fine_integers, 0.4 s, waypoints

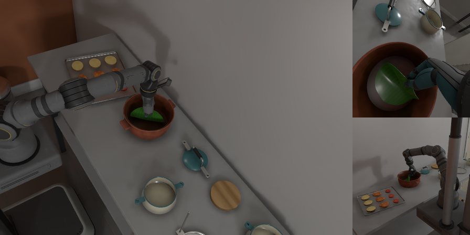R 564 -83 87, 26 33 -91, -56 -71 -42, 0, tips 12 33 105, 19 39 104, 4 40 106. Base. Camera 51 -738 1082, 46 44 -77, 80 -58 15
56366,-8304,8675,-25761,8891,-1956,0,1152,3326,10503,1911,3891,10448,392,4042,10583,0,0,0

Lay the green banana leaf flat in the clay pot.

54523,-10568,5553,-27582,9508,-1144,0,1377,4677,10039,1698,3159,10115,336,3577,10319,0,-3,-1
